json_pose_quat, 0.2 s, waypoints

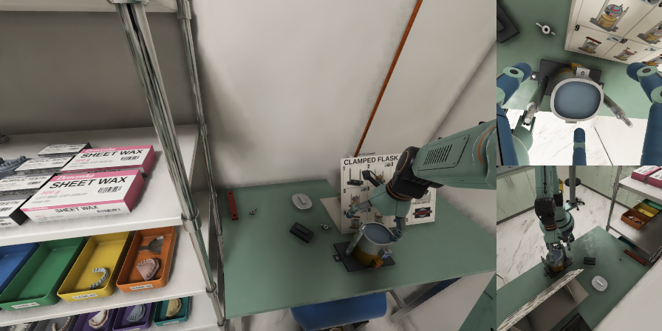R 364 -255 183, 22 -15 -96, -31 -95 7, 126, tips 0 -71 147, 62 36 147, -61 36 147. Base. Camera 58 196 663, 79 -13 -60, -16 -99 0
{"arm": {"position": [0.364, -0.255, 0.183], "rotation": [0.057, 0.979, -0.153, 0.120], "gripper": 0.126, "thumb": [0.000, -0.071, 0.147], "index": [0.062, 0.036, 0.147], "middle": [-0.061, 0.036, 0.147]}, "base": [0.000, 0.000, 0.000]}

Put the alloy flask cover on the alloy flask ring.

{"arm": {"position": [0.404, -0.224, 0.204], "rotation": [0.095, 0.974, -0.042, 0.202], "index": [0.062, 0.035, 0.147], "middle": [-0.062, 0.036, 0.147]}}
